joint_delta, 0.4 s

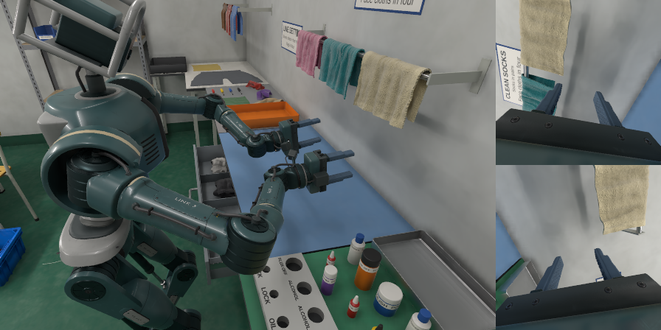R joints 75 33 -96 97 -28 -69 16, 651 -120 1062, 99 0 14, -14 0 99, 60. L joints 73 27 -92 97 -28 -74 11, 642 79 1077, 99 1 17, 17 0 -99, 60. Torso joints 396. Base. Camera 239 -727 1472, 18 84 -52, 98 -21 0

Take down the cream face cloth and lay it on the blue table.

R501427510319350551613500 L514436487310362562626500 B500500500
